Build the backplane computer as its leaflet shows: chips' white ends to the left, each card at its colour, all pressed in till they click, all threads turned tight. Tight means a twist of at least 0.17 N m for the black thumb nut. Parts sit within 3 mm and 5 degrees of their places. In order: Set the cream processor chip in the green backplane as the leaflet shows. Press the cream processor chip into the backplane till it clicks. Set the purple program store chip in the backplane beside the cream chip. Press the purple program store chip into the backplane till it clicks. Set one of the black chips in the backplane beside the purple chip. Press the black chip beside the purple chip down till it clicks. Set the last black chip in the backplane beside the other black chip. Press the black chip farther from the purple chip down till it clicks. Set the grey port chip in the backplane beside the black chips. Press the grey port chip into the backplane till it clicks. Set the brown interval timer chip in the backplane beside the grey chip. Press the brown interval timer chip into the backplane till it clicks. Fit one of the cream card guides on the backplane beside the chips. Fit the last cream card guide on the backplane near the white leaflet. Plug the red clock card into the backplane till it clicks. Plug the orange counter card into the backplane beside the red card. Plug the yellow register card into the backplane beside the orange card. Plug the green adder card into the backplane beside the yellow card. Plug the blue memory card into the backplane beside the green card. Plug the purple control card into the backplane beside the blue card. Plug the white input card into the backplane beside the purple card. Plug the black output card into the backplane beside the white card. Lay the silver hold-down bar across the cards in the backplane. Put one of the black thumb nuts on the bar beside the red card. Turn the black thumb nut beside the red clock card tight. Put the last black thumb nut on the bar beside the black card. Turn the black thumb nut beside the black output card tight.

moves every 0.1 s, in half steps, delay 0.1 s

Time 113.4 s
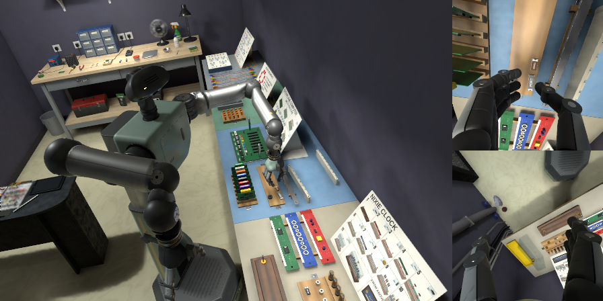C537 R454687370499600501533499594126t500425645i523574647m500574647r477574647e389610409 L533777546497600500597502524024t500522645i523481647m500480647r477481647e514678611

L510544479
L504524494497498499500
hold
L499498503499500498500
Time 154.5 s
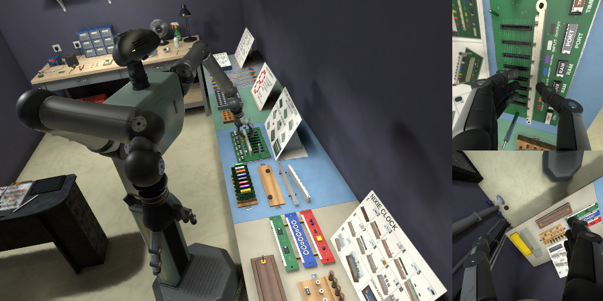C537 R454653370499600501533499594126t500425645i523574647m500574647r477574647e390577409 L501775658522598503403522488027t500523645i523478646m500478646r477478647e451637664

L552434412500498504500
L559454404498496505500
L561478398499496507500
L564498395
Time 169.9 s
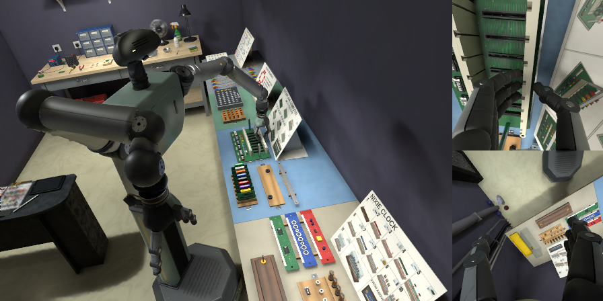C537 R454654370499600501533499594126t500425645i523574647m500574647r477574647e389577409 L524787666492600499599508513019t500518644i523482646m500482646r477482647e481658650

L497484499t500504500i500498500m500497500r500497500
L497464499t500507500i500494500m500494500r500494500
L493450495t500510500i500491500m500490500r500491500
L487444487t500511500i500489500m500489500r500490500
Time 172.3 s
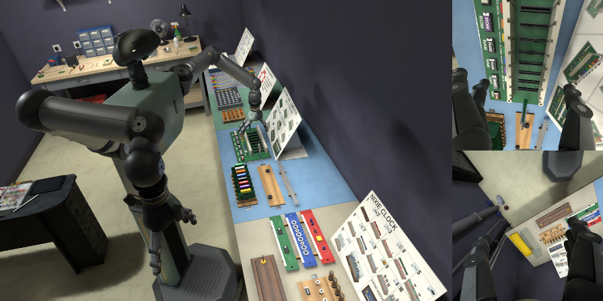C537 R454654370499600501533499594126t500425645i523574647m500574647r477574647e389577409 L514769656492600499599508513126t500574645i523401632m500426647r477401632e466645659

L496484487t500495500i500498498m500506500
L492476470t500491500m500509500
L484482441501500497500t500490500m500510500
L478492415t500490500m500510500
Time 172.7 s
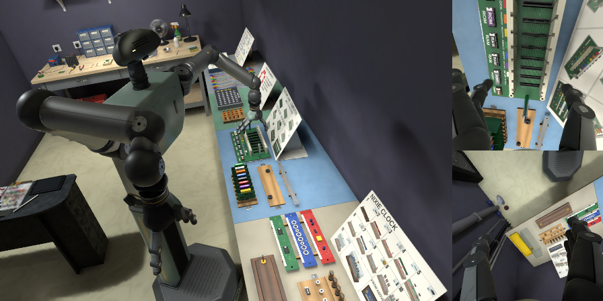C537 R454654370499600501533499594126t500425645i523574647m500574647r477574647e389577409 L513766652493600499599507513117t500568645i523398629m500434647r477397629e464644660

L475498401t500492500m500510500
L476498393499500498500t500494500m500511500
L475498392t500494499m500511499
L475498394499500498500t500494499m500511499
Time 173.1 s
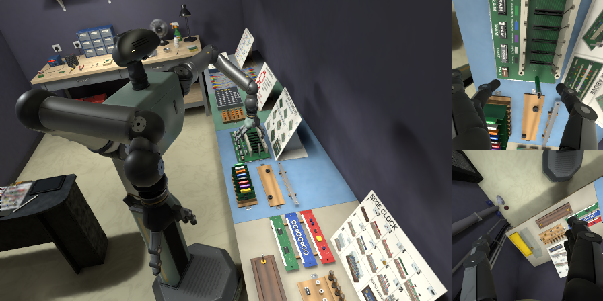C537 R454654370499600501533499594126t500425645i523574647m500574647r477574647e389577409 L508766630494600499599506513095t500559646i523398629m500446647r477397629e465644660

L474498397t500493499m500511500
L474498397499500498500t500492500m500506501
L475498396t500492500m500506501e553522472
L474498393499500498500t500491500m500505500
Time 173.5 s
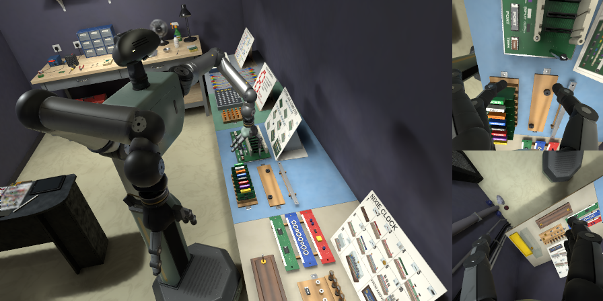C537 R454654370499600501533499594126t500425645i523574647m500574647r477574647e389577409 L503766607495600499599505513077t500552645i523398629m500457647r477397629e471647657

L478496397501500497500t500491500
L475500396t500495500m500501500
L475498394499500498500i500501501m500510499r500502501
L475498394t500502500i500499500m500501500r500501500e574532428
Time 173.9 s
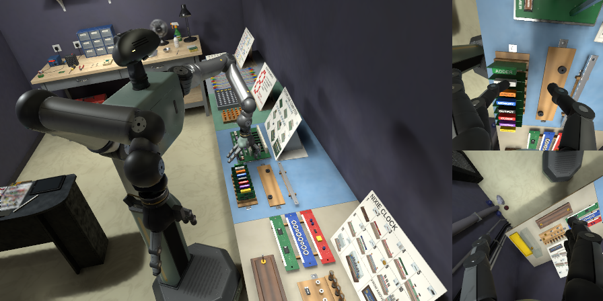C537 R454654370499600501533499594126t500425645i523574647m500574647r477574647e389577409 L498766584497600500599503513065t500544645i523398629m500461647r477397629e485653648

L475498394499500498500t500499500r500500499
L475498396t500496500r500498499
L475498401499498498500t500493499i500502502m500509498r500499500
L479502412t500500499i500501500m500499500
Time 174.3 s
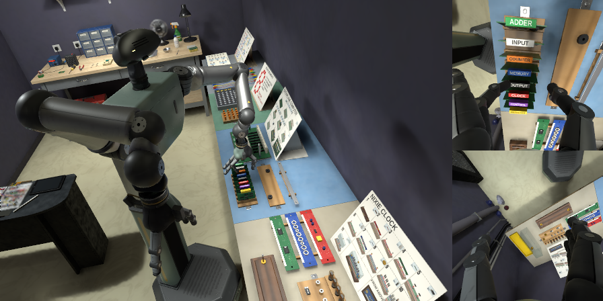C537 R454654370499600501533499594126t500425645i523574647m500574647r477574647e389577409 L493765562498600500599502513062t500543645i523398630m500463647r477397628e500661631

L485514443t500499500i500499499r500501501
L490520471t500499500i500498498
L495514494i500496496
L499504503
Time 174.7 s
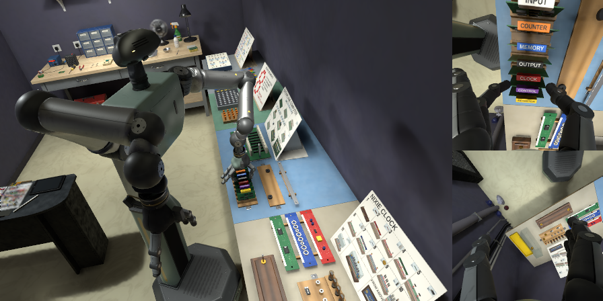C537 R454654369499600501533499594126t500425645i523574647m500574647r477574647e389577409 L491768550499600500599501514060t500541645i523400631m500463647r477397629e507667617

hold
hold
hold
hold
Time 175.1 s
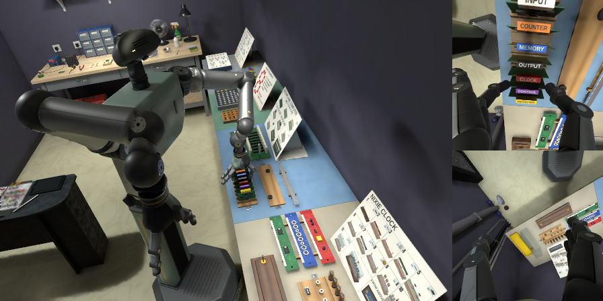C537 R454654370499600501533499594126t500425645i523574647m500574647r477574647e389577409 L491769551499600499599501514060t500540645i523400632m500462647r477397629e507667617

hold
L499500503
L498500505
hold
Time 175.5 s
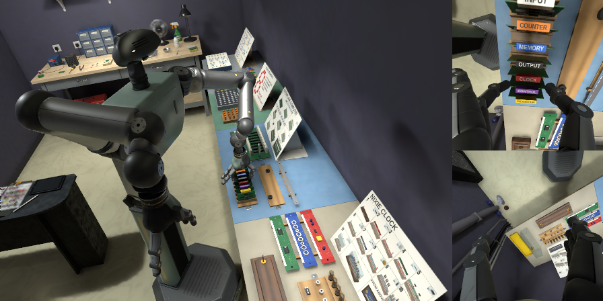C537 R454654370499600501533499594126t500425645i523574647m500574647r477574647e389577409 L491769550499600499599501514060t500540645i523400632m500462647r477397629e507667617

hold
hold
L498512501504502500500i500497497m500501500
L498524501506502499500t500495500i500498498m500507499r500501501
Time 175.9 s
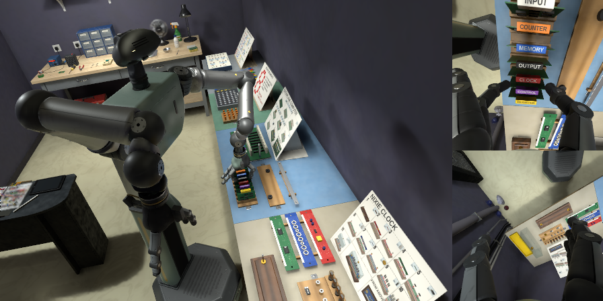C537 R454654370499600501533499594126t500425645i523574647m500574647r477574647e389577409 L491769551499600500599501514060t500540645i523400632m500462647r477397629e507667617

L496528502506500499500t500499500i500497497m500501500r500500499
L497524504t500495500i500497498m500507499r500501500e504508485
L499514503t500486498i500499499m500519496r500502502
L499506503t500497500i500497497m500503500r500498498
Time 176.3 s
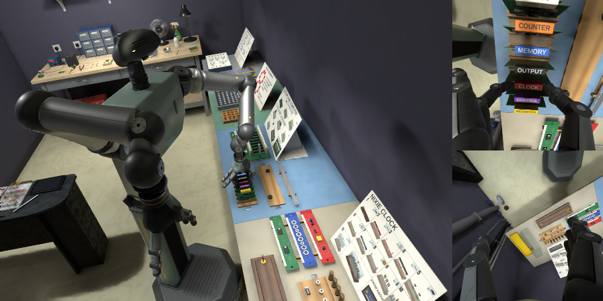C537 R454654369499600501533499594126t500425645i523574647m500574647r477574647e389576409 L491775551499600504599501514052t500537645i523400631m500467646r477401632e508670613

Lm500500501
L499502503t500490498i500501501m500515497r500498498
L498502501t500479495i500506505m500531490r500501501
Lt500473491m500539483r500504503
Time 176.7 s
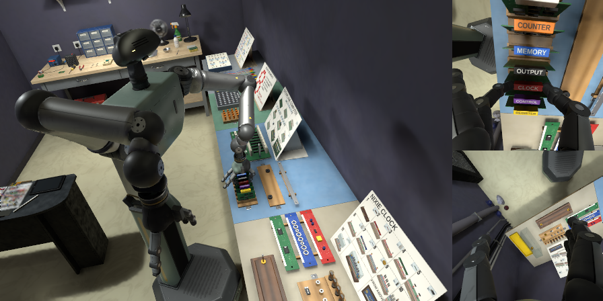C537 R454654370499600501533499594126t500425645i523574647m500574647r477574647e389576409 L491775551499600503599501513045t500534644i523399630m500471646r477401633e508670613

Lt500474492i500506505m500537484r500506505
Li500506505m500536485r500506505
L499496503t500478494i500507505m500532488r500507505
L499474503t500479495i500507505m500530489r500504503
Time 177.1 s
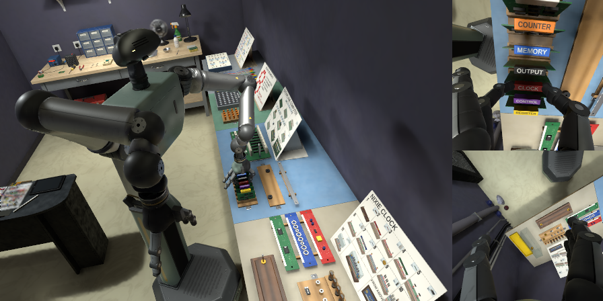C537 R454654370499600501533499594126t500425645i523574647m500574647r477574647e389576409 L491775551499600503599501513043t500533644i523406637m500472646r477407637e508670613

L499450503t500480495i500504503m500529490
L498440501i500504502m500528490e513462503
L496434502t500481495i500502501e521444497
L502418508500502500500m500527491r500501500e524416499
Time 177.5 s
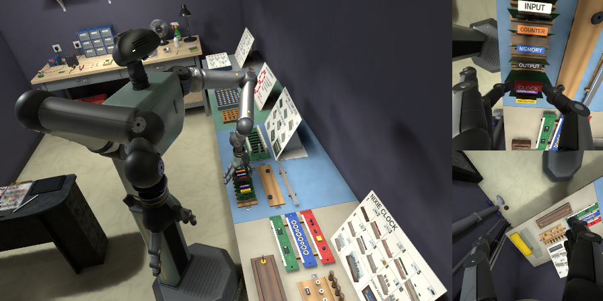C537 R454654370499600501533499594126t500425645i523574647m500574647r477574647e389576409 L491765551499600503599501514044t500533644i523413641m500472646r477411640e509666614

L507402519i500503502r500501500e516398510
L520394541e492400546
L532402565501500502500t500481496r500504502e460434587
L543428591i500501500r500506503e433462609
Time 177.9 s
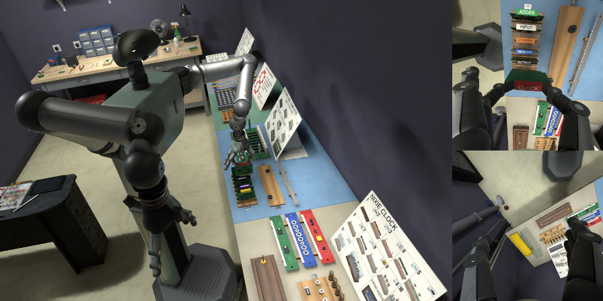C537 R454654369499600501533499594126t500425645i523574647m500574647r477574647e389576409 L494744557499600503599500513044t500533644i523415643m500472646r477412640e511646618

L551456604e422478608
L551480598t500482496r500505503e424490586
L542498580501500502500i500502501m500526491r500505502e442500558
L537506571i500504502m500525492e451500545
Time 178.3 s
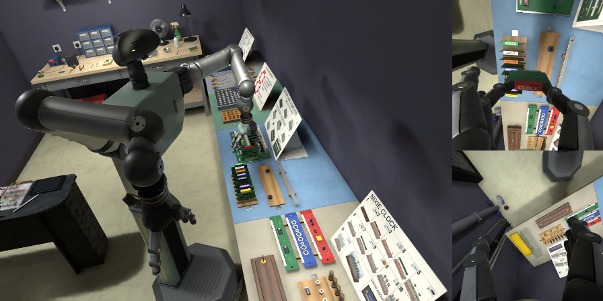C537 R454653370500600501533499594126t500425645i523574647m500574647r477574647e389576409 L504736577498600502599502513044t500533645i523416643m500472646r477418644e495641640

L535508567t500483496r500502501
L539512588500500500500r500501500
L540516608i500502501m500524492
L537516620500500500500
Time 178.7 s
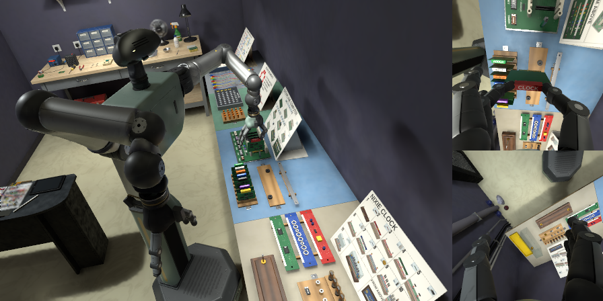C537 R454654369499600501533499594126t500425645i523574647m500574647r477574647e389576409 L513739594497600502599503513044t500533645i523420644m500471646r477422645e483642650

L532516627500500500500
L524518626501500502500
L517518625501500502500
L508516625
